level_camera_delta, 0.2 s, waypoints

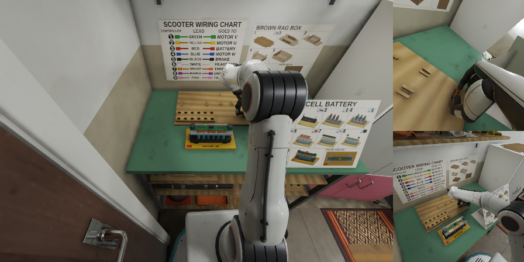R 284 609 655, 0 100 -1, 100 0 0, 7, tips 25 45 154, 26 85 156, 9 62 97, -13 57 86, -30 57 78. Base. Camera 635, 0 75 66, 100 0 0

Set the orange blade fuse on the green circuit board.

R498488500501497500493t501507498i500493498m500500496r499501496l500501497 B500500500
